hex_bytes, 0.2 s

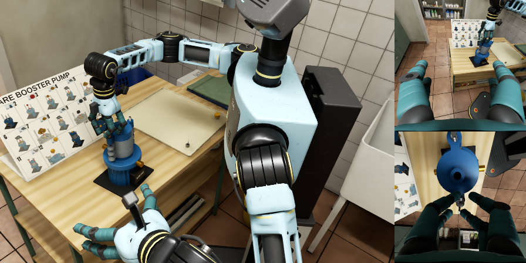R -227 638 782, 0 100 0, 84 0 -55, 12, tips 19 -6 132, 19 23 131, -19 7 130, -19 -23 131. L -104 487 355, -56 43 71, 76 -8 65, 112, tips 19 66 131, 19 -66 131, -19 -66 131, -19 66 131. Base. Camera 1670, 5 62 78, 100 -8 0

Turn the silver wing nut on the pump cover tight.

7FF7FF7F280980BA7CDF27F47D37F3800800800800811804800800800800800800800800800000800800800800800800800800800800800800800800800
